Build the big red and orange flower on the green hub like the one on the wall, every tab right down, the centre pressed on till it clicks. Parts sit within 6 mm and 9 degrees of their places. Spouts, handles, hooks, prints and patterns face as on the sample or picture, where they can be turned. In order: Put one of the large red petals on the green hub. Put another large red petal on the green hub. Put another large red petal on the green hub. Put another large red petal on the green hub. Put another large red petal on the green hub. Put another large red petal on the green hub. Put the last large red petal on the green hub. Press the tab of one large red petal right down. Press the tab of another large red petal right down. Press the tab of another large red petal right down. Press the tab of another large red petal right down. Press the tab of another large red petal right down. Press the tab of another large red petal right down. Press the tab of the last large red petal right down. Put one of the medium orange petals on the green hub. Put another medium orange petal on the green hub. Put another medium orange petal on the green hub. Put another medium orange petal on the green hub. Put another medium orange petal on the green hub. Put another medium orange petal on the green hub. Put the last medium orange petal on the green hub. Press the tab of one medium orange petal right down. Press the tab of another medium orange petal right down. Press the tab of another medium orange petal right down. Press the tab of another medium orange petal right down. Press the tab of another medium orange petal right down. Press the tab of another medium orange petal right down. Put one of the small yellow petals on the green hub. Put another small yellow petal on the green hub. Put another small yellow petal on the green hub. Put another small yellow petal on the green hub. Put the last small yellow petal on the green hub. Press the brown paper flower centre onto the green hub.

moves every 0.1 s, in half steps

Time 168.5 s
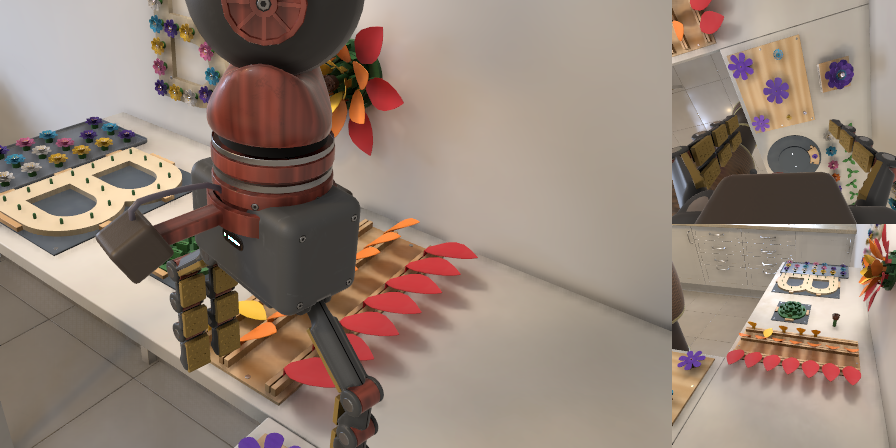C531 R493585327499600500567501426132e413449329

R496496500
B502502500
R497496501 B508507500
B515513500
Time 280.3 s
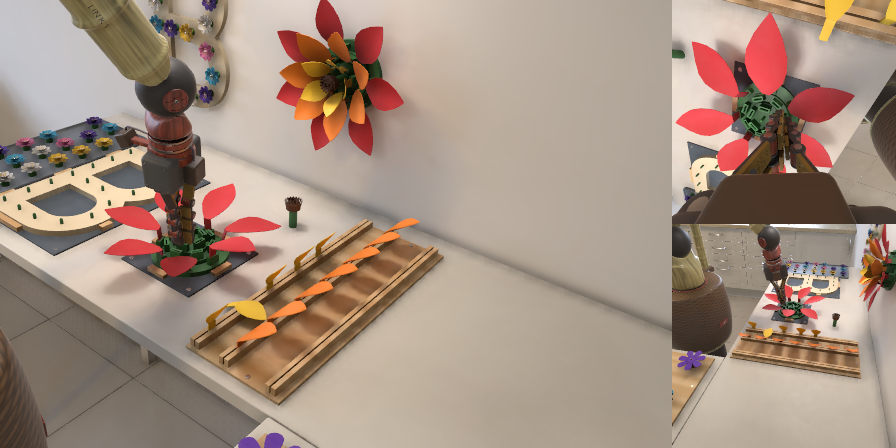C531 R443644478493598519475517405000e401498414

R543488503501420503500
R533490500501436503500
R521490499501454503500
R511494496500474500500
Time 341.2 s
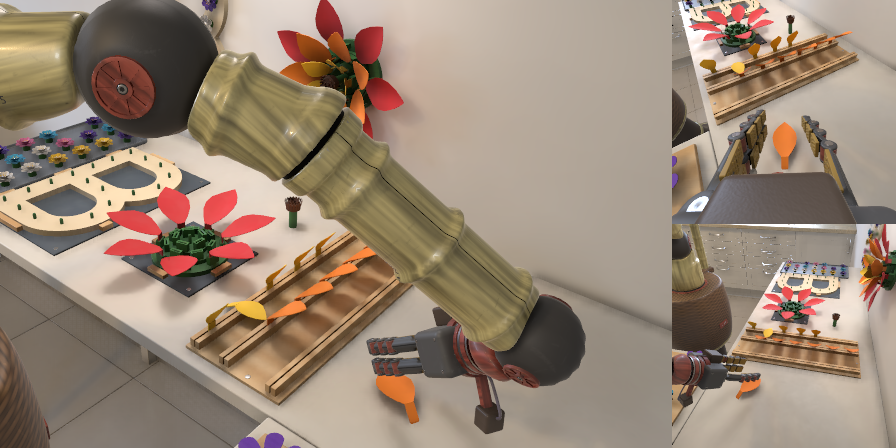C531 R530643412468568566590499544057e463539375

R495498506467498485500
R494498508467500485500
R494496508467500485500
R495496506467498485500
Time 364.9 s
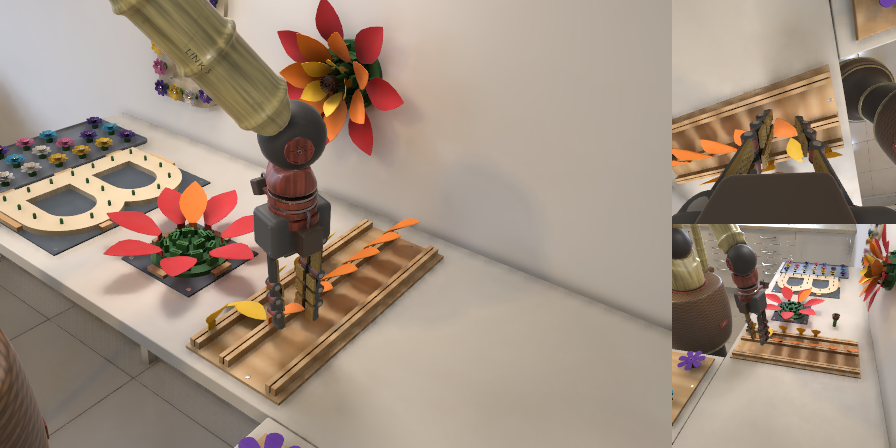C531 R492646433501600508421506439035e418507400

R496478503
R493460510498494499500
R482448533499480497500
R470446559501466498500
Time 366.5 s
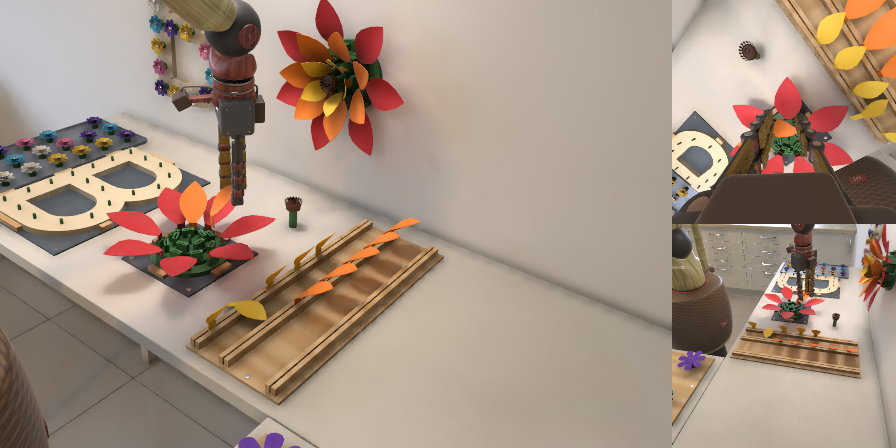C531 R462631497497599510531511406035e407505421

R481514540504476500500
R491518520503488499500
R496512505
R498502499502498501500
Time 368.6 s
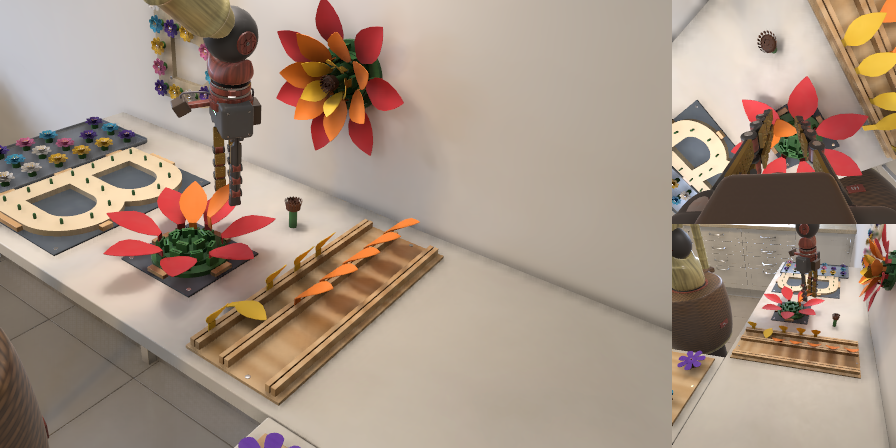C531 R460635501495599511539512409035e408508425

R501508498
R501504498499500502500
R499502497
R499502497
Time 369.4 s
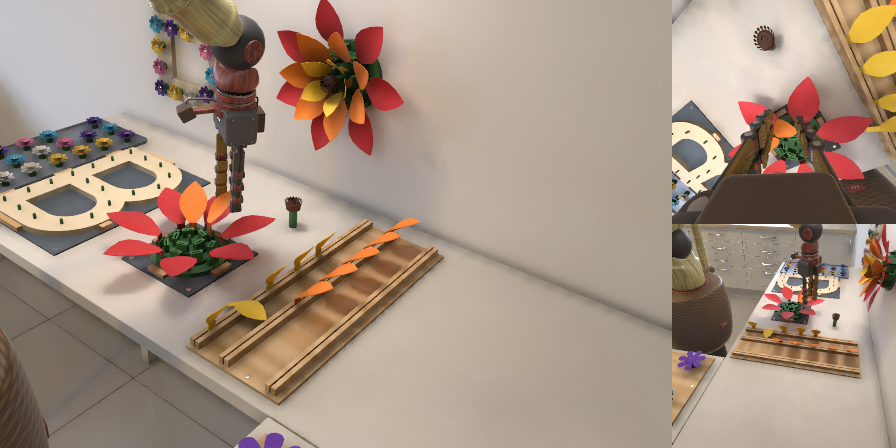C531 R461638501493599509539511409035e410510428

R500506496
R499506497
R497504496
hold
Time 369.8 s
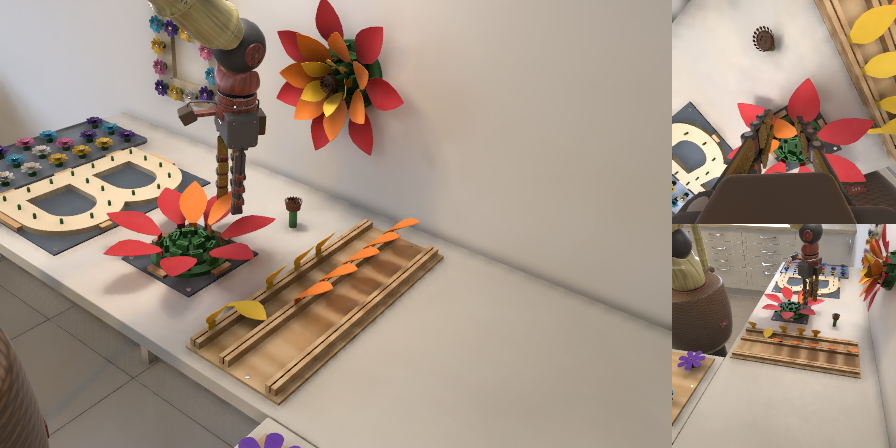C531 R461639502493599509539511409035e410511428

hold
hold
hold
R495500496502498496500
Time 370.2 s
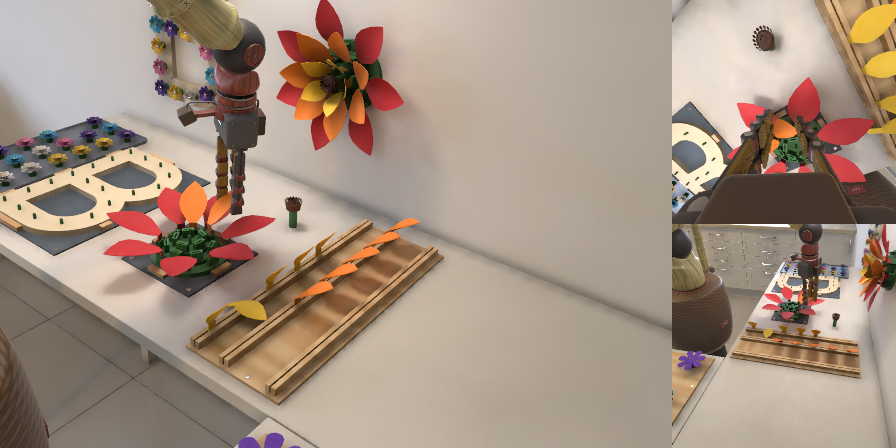C531 R461639502493599509539511409035e410511428

R494500495503498493500
R494502495
R496506494
R498508495
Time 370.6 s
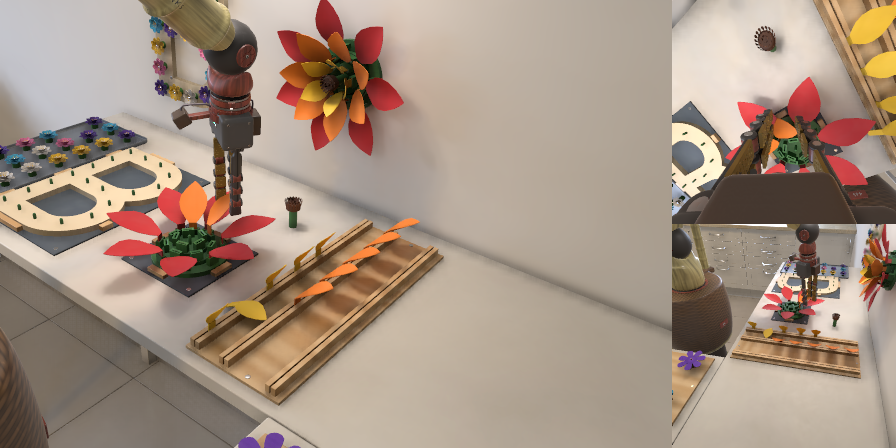C531 R460640501496599511540512409035e409510427

R498510495
R496510494
R494510493
R494508493
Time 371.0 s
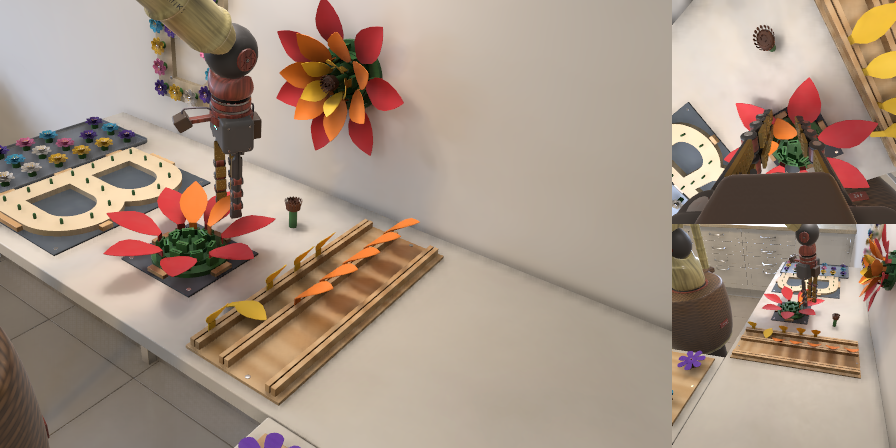C531 R460641501496599511540512409035e409511427

R494510493
R496510494
R495510496
hold
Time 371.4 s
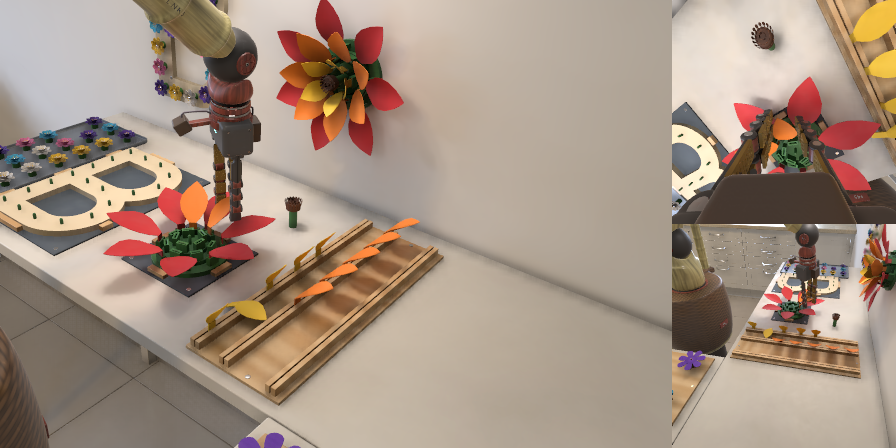C531 R460642501496599511540512409035e409511428

hold
R496502494
hold
hold
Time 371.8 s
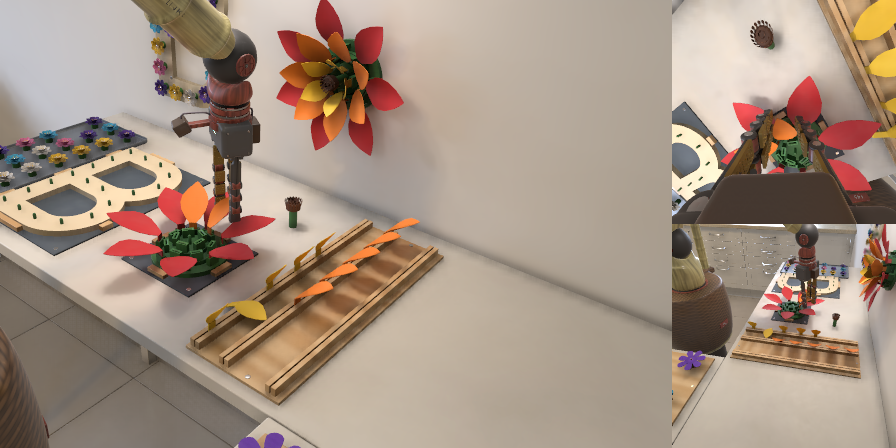C531 R460643501496599511540512409035e409511428

hold
R497500496500498500518
hold
hold
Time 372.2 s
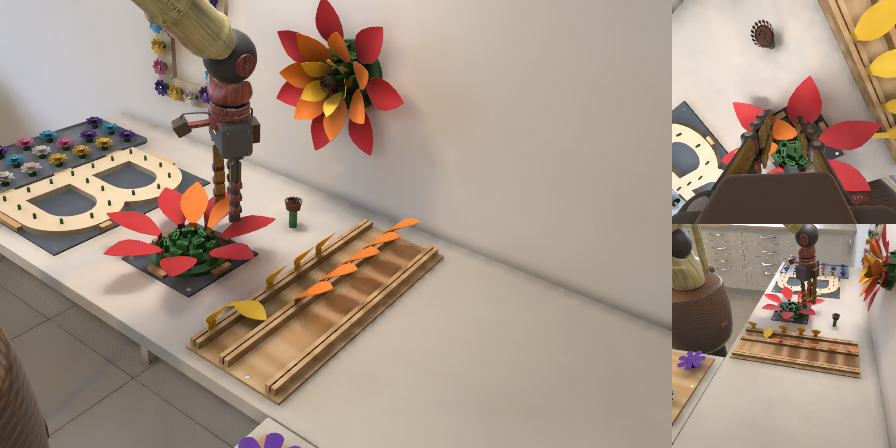C531 R460643501496599511541512409035e409511428

hold
hold
hold
hold
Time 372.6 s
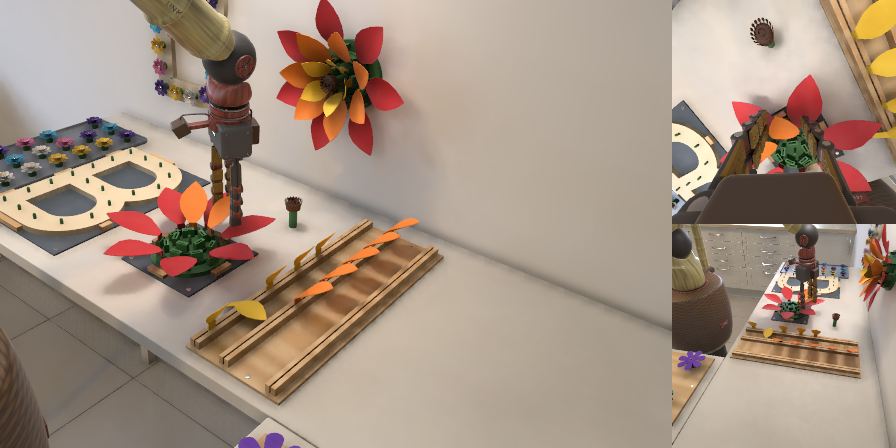C531 R460643501496599511541511410053e409511428

hold
hold
hold
R505476498
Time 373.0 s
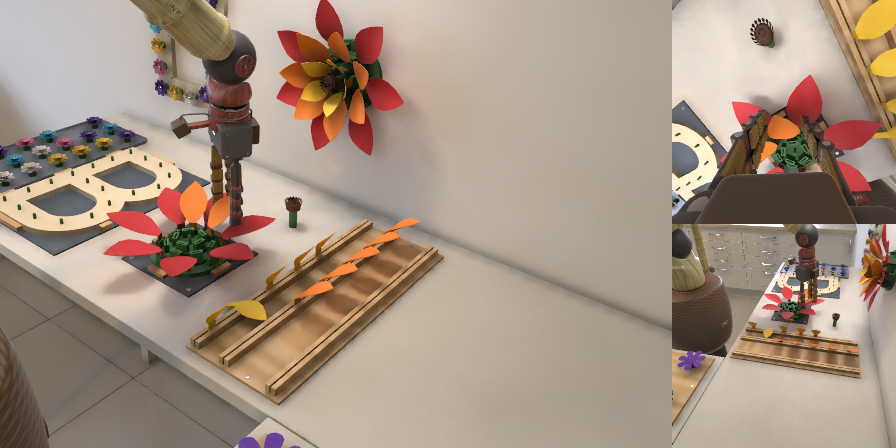C531 R460643501496599510541511410053e409511428

R510452498500502500500
R515430487500508500500
R522426468500518500500
R541444442499536502500
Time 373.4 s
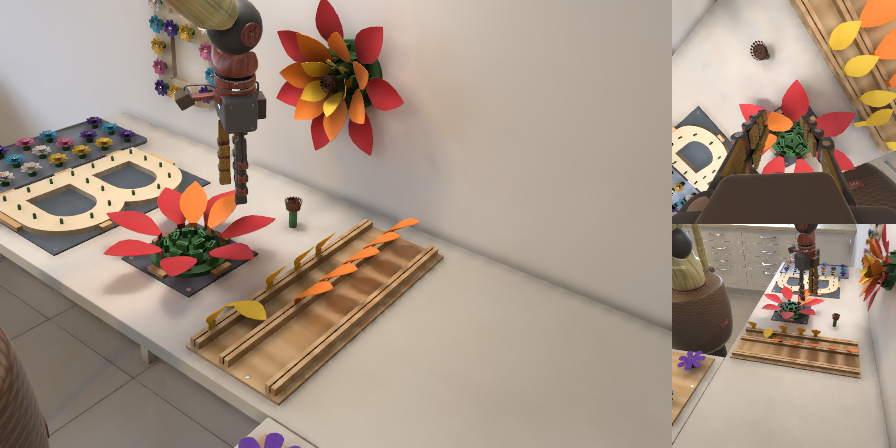C531 R464629497497599511532512406053e407506423

R556472418496552503500
R566492407496560503500
R568496408498560504500
R566498407498560504500
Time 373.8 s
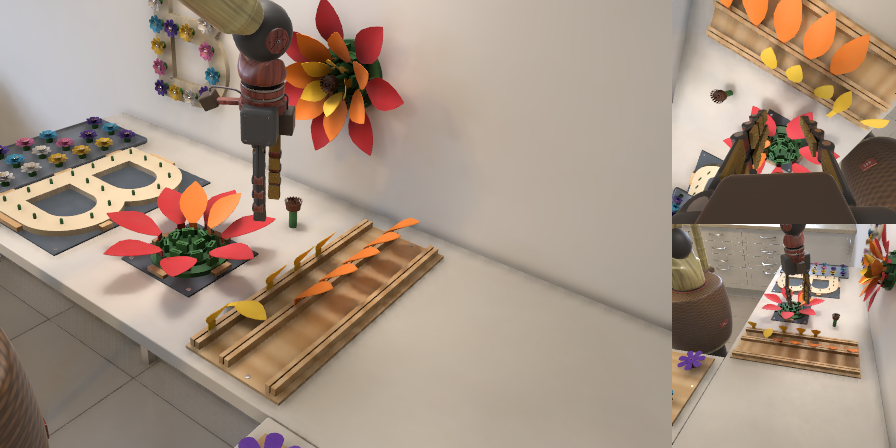C531 R478627478499599511488510401053e409503414

R566498407496562503500
R566498407496562503500
R566498407498560504500
R566500407499558502500
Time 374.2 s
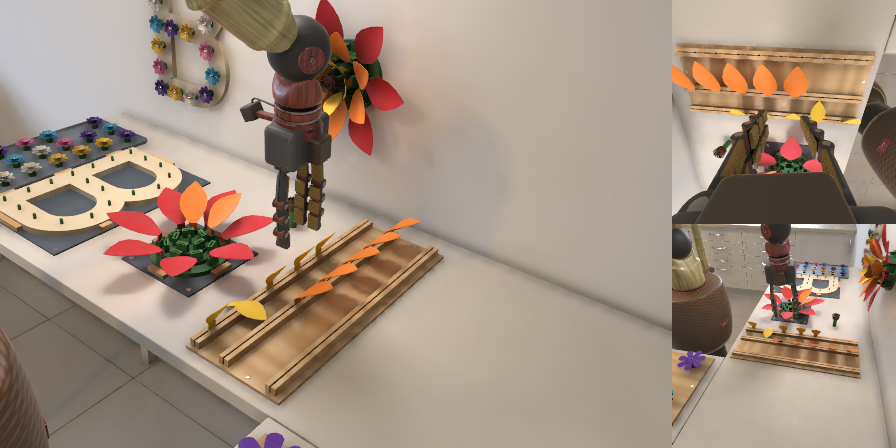C531 R491627460500600510449508414053e414503408

R563504413499556502500
R549516430499546502500
R535528450500534500500
R516534475498518499500
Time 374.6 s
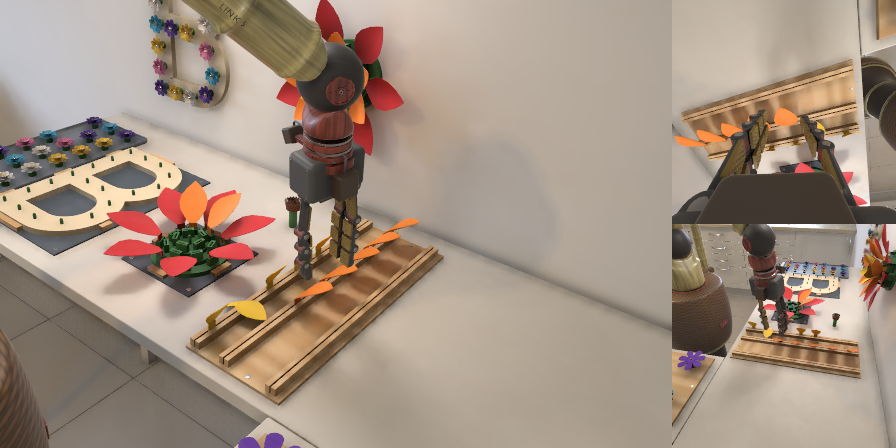C531 R503632444501599510422507438053e420505403

R503532493
R497520501
R497506501
hold
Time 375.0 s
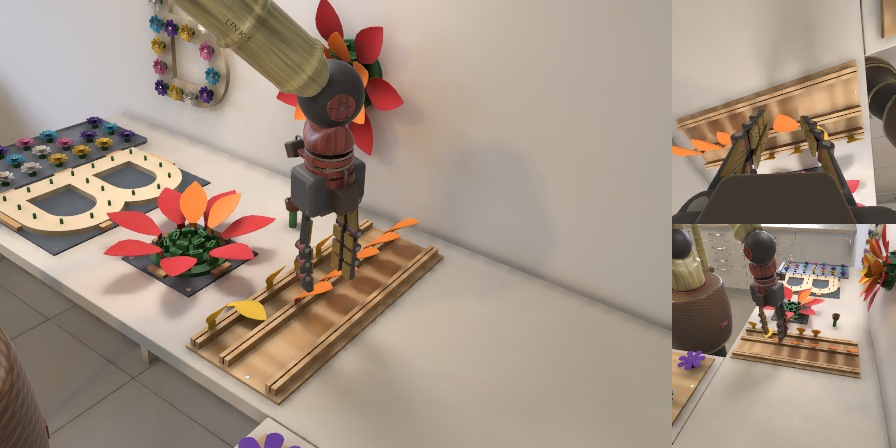C531 R503636444502600509421507438053e422507404

hold
hold
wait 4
R495496502
hold
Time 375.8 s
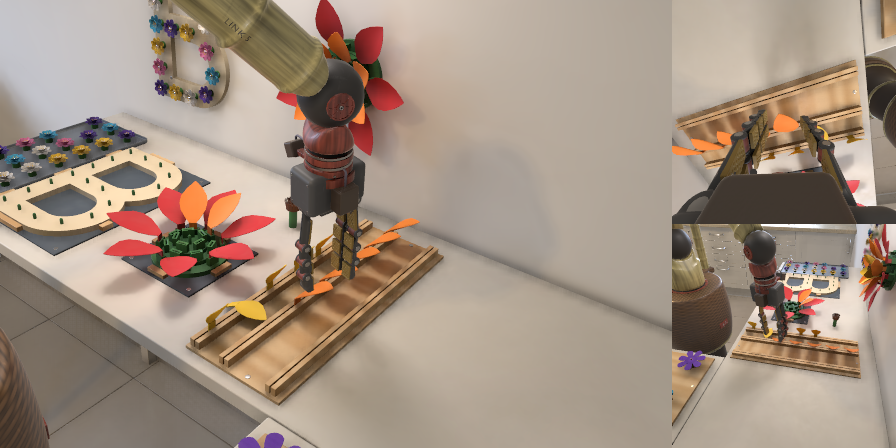C531 R503636445502600509422507438053e422507404

hold
hold
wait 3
R497510501
R497524501
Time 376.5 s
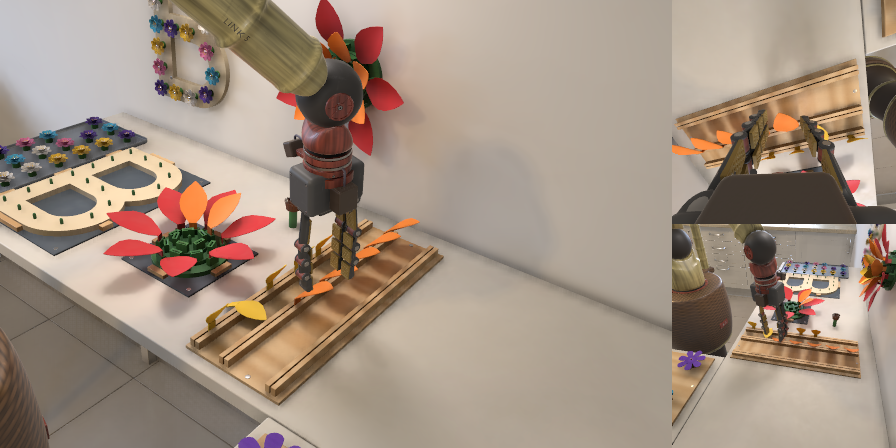C531 R503636445502600509422507438053e423507404

R496532503502502501500
R496530505
R494528504
R491520505
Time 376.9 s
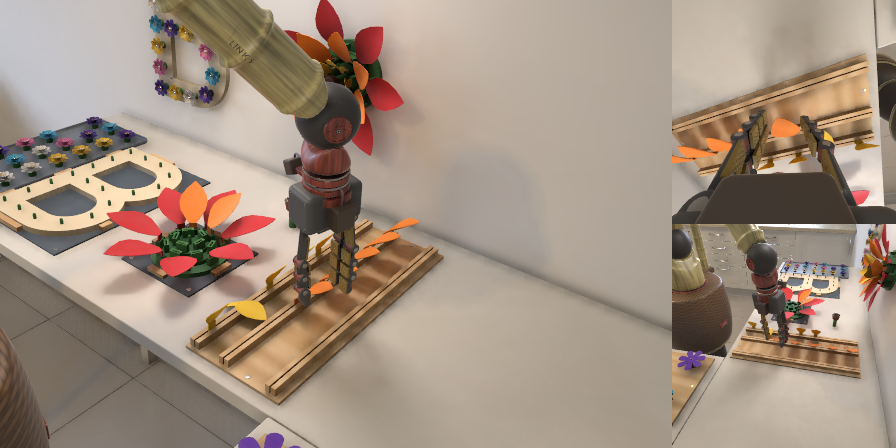C531 R502644446502600510421507439053e426510406

R494510504
hold
hold
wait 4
R498498499500500500481
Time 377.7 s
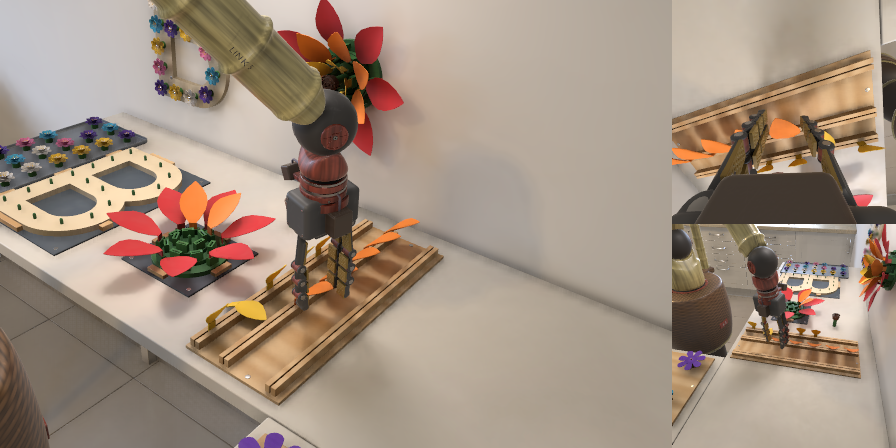C531 R502646446502600510421507439053e426511406

hold
hold
R498496499e496512498
Re496512498
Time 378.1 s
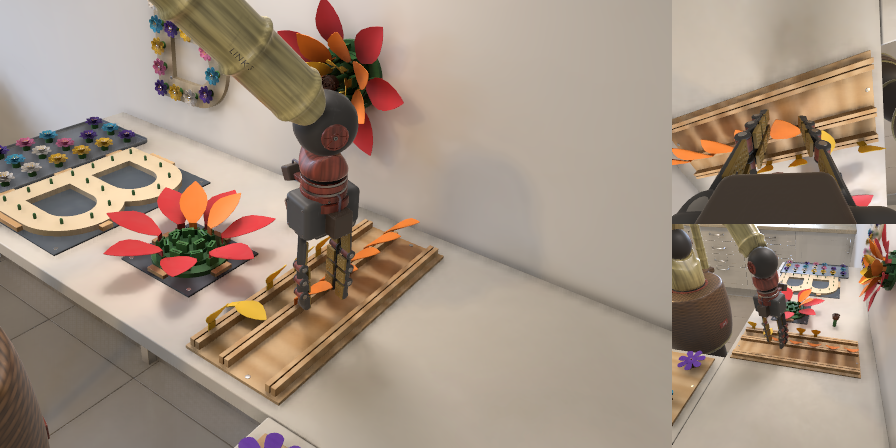C531 R502646446502600510421507439045e426511406

hold
hold
hold
hold
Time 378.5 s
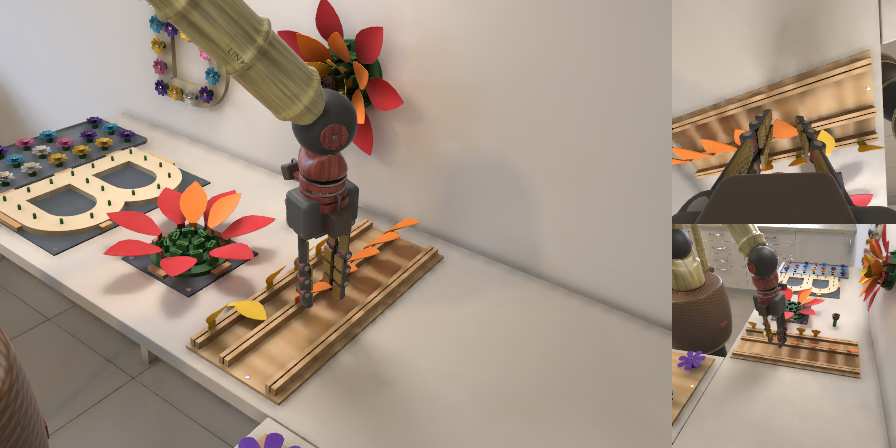C531 R501646447502600510421507439036e425511406

hold
hold
hold
R495476497
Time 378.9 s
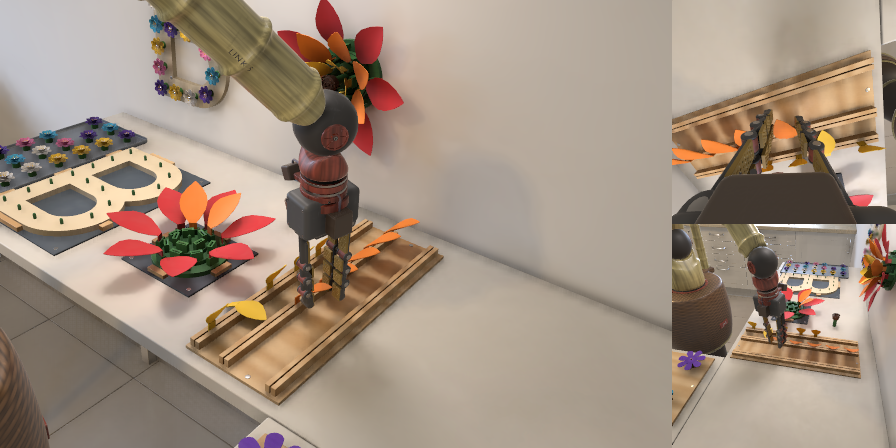C531 R501646446502600510421507439035e425512406

R488454497500498500500
R466438488501496498500
R441434485499492497500
R422442501499486497500
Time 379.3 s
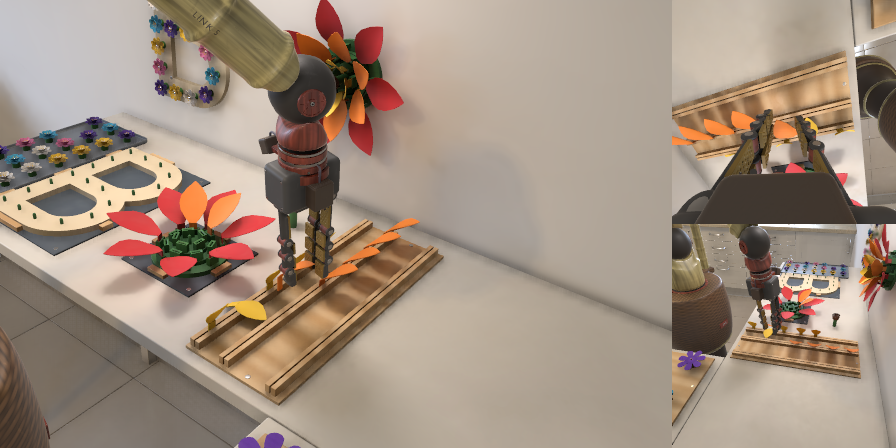C531 R493633445503599510424509436035e415504402

R413456525497482496500
R411476548497480496500
R416488566499478497500
R420496575499478497500
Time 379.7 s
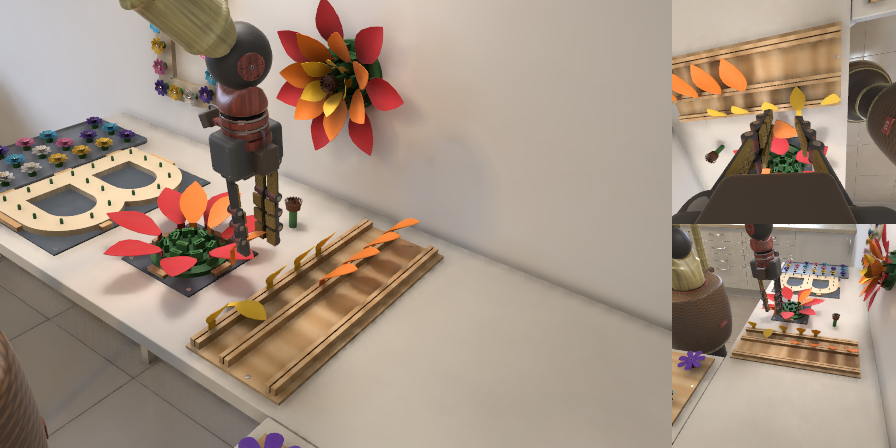C531 R476629454505599509434510426035e401499401

R425498579500480496500
R438502584502480496500
R453504586501482498500
R477508582501486498500
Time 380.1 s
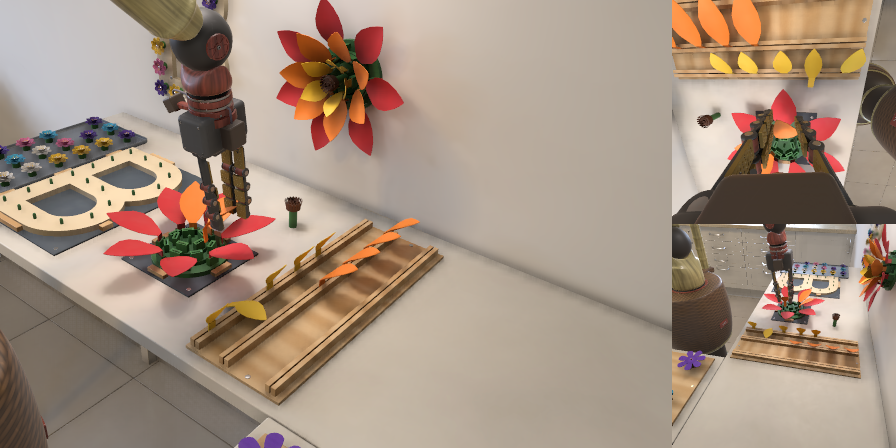C531 R462630474507599509446511416035e397499407

R495512571503490499500
R503516546502494501500
R502518523
R500512509
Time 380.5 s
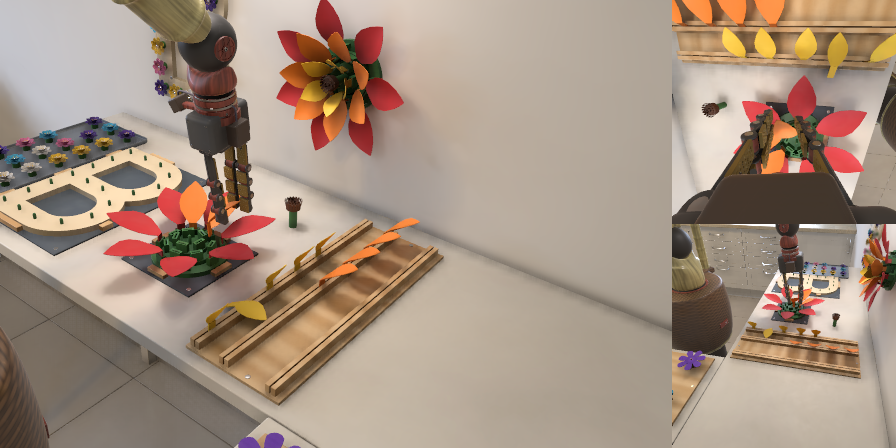C531 R462634484507599509449511414035e401502414

hold
hold
hold
R501498498
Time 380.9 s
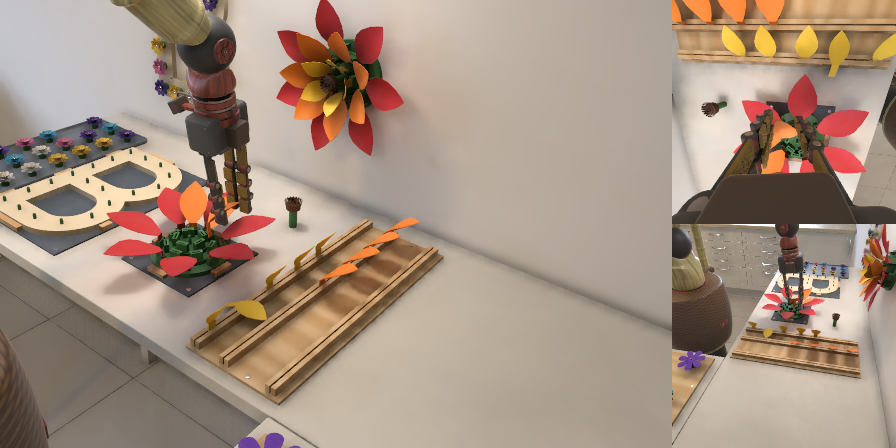C531 R462634484507599510449512415035e401502415

hold
hold
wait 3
R502498496
R503498495
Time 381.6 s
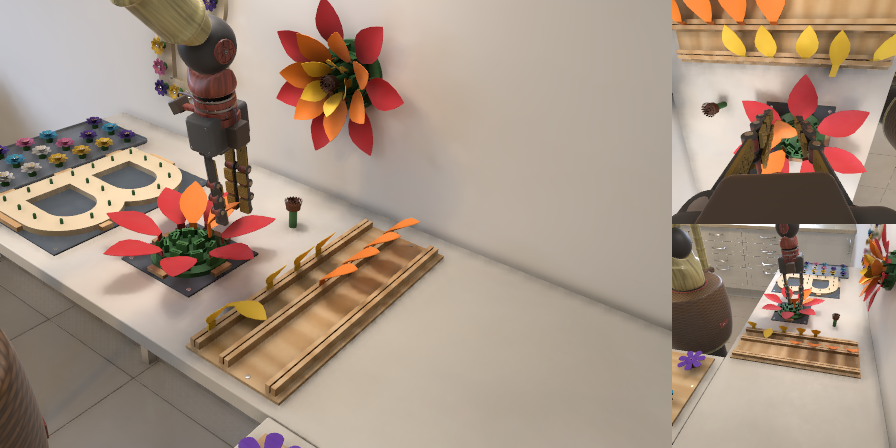C531 R462634484507599510449512415035e401502415

hold
Re499508497
hold
R499496497
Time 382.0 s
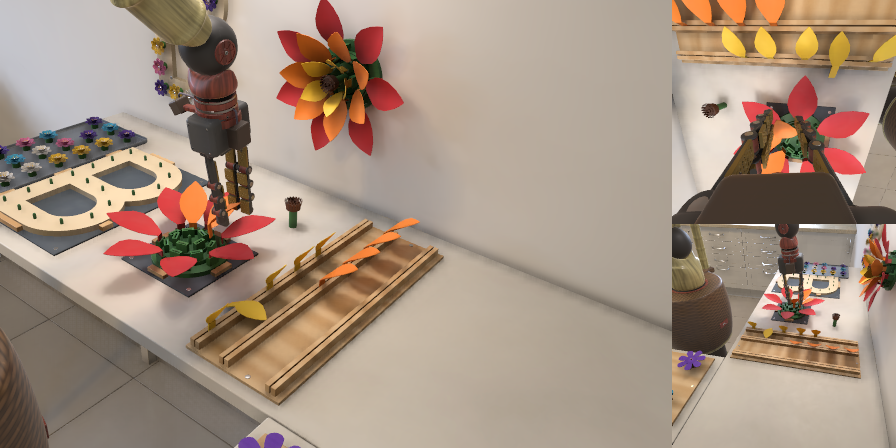C531 R463634483507599510449512415035e401503414

hold
hold
hold
hold
R501500498501494498500
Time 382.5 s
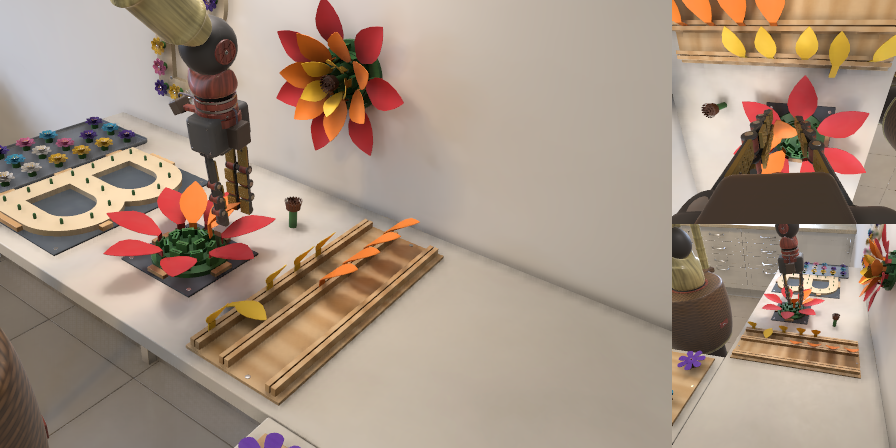C531 R463634484507599510450512414035e401503414

R503504499501492498500
R501506498501494498500
R499506497
R499506497
